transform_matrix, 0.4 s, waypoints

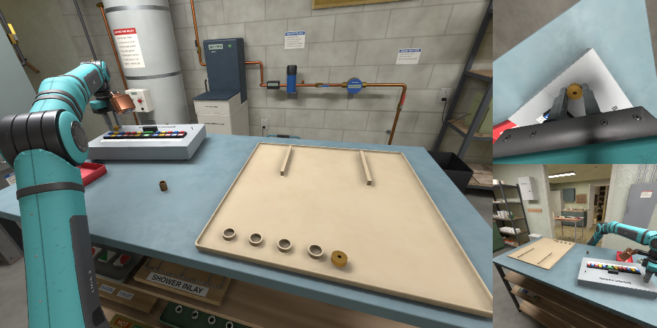R 545 774 965, 0 0 -100, 99 11 0, 27. Base. Camera 191 -279 1268, 66 57 -49, 63 -78 -6
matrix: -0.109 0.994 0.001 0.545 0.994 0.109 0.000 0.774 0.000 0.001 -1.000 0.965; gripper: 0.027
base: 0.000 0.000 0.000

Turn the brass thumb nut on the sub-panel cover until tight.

matrix: 0.366 0.931 0.000 0.545 0.931 -0.366 -0.001 0.774 -0.001 0.000 -1.000 0.965; gripper: 0.000
